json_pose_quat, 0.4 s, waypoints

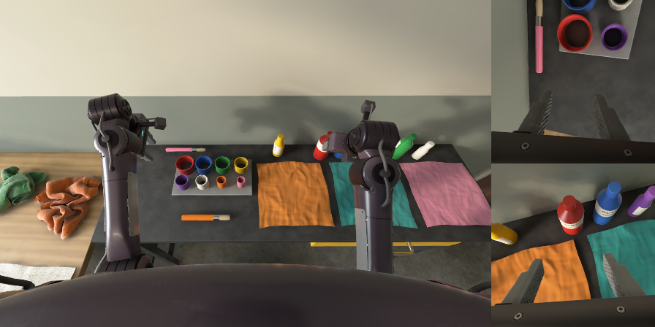R 508 -281 1045, 49 -9 -87, -17 -99 0, 71. L 523 300 1023, 21 0 -98, -98 0 -21, 49. Base. Head 0 57. Camera 125 0 1568, 54 0 -84, 0 -100 0
{"right": {"position": [0.508, -0.281, 1.045], "rotation": [0.023, 0.962, -0.082, 0.258], "gripper": 0.071}, "left": {"position": [0.523, 0.300, 1.023], "rotation": [0.073, -0.704, 0.702, -0.075], "gripper": 0.049}, "base": [0.000, 0.000, 0.000], "head": [0.000, 1.002]}

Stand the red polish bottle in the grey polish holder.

{"right": {"position": [0.542, -0.287, 1.036], "rotation": [0.019, 0.964, -0.067, 0.257], "gripper": 0.068}, "left": {"position": [0.582, 0.285, 0.971], "rotation": [0.035, -0.708, 0.705, -0.037], "gripper": 0.080}, "head": [0.001, 1.001]}
